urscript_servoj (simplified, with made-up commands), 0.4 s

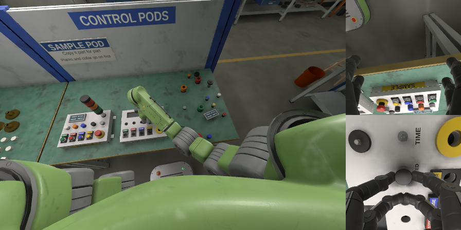R joints -38 8 38 61 129 137 -11, 455 95 74, 0 0 -100, -100 4 0, 20, tips 18 -17 146, 18 18 146, -18 5 142, -18 -5 141. L joints 91 -14 59 68 96 -165 -113, 151 576 124, 31 -9 -95, 28 96 0, 126, tips 18 74 147, 18 -74 147, -18 -74 147, -18 74 147. Torso joints 740. Base. Head -10 62. Camera 96 -8 767, 46 -8 -88, -17 -98 0
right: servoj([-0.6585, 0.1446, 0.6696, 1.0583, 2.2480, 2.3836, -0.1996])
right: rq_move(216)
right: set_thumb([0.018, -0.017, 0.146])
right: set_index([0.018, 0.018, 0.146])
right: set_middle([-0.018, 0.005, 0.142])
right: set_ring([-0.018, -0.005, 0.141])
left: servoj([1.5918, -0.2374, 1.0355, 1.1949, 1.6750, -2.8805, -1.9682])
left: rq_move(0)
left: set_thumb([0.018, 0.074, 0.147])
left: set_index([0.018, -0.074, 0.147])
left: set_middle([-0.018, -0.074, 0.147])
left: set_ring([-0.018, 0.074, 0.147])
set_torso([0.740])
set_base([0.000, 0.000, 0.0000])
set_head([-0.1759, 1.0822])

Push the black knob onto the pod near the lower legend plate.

right: servoj([-0.6557, 0.1487, 0.6295, 1.0659, 2.2842, 2.3312, -0.1663])
right: rq_move(246)
right: set_thumb([0.018, 0.009, 0.133])
right: set_index([0.018, -0.020, 0.124])
right: set_middle([-0.018, -0.018, 0.127])
right: set_ring([-0.018, 0.018, 0.127])
left: servoj([1.5903, -0.2380, 1.0354, 1.1960, 1.6739, -2.8800, -1.9673])
